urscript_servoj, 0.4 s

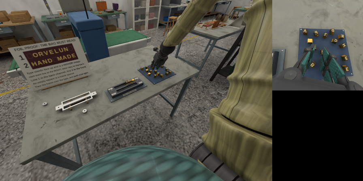R joints 154 17 -12 117 -14 -5 -2, 738 -425 92, 50 -3 -87, -9 -100 -2, 25. Torso joints 511. Base. Camera 125 -30 541, 65 -25 -72, -36 -93 0
servoj([2.6829, 0.3027, -0.2072, 2.0340, -0.2364, -0.0885, -0.0387])
rq_move(198)
set_torso([0.511])
set_base([0.000, 0.000, 0.0000])

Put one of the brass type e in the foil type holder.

servoj([2.5127, 0.0132, -0.4424, 1.9068, 0.0941, -0.1760, 0.3823])
set_base([0.000, 0.000, 0.0003])
